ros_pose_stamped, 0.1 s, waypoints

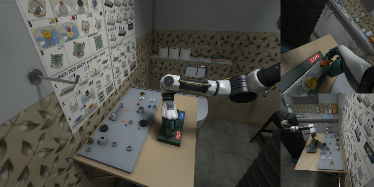R 398 -341 86, 0 0 -100, -12 99 0, 29, tips 15 25 124, 24 68 126, 6 68 125, -10 40 66, -21 39 59. Base. Camera 497 196 638, 9 -83 -55, -100 -8 -3
pose: {position: {x: 0.3977, y: -0.3405, z: 0.0859}, orientation: {x: -0.059, y: 0.998, z: -0.001, w: 0.002}}
gripper: {position: 0.0288}
thumb: {thumb_x: 0.0148, thumb_y: 0.0246, thumb_z: 0.1242}
index: {index_x: 0.0240, index_y: 0.0684, index_z: 0.1259}
middle: {middle_x: 0.0061, middle_y: 0.0684, middle_z: 0.1255}
ring: {ring_x: -0.0101, ring_y: 0.0400, ring_z: 0.0658}
little: {little_x: -0.0213, little_y: 0.0390, little_z: 0.0593}
base: {forward: 0.0000, left: 0.0000, turn_left: 0.000}

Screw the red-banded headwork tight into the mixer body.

pose: {position: {x: 0.3982, y: -0.3401, z: 0.0861}, orientation: {x: -0.015, y: 1.000, z: -0.001, w: 0.002}}
gripper: {position: 0.0215}
thumb: {thumb_x: 0.0147, thumb_y: 0.0284, thumb_z: 0.1242}
index: {index_x: 0.0240, index_y: 0.0637, index_z: 0.1258}
middle: {middle_x: 0.0061, middle_y: 0.0639, middle_z: 0.1255}
ring: {ring_x: -0.0102, ring_y: 0.0405, ring_z: 0.0649}
little: {little_x: -0.0214, little_y: 0.0394, little_z: 0.0589}
base: {forward: 0.0002, left: 0.0006, turn_left: 0.000}
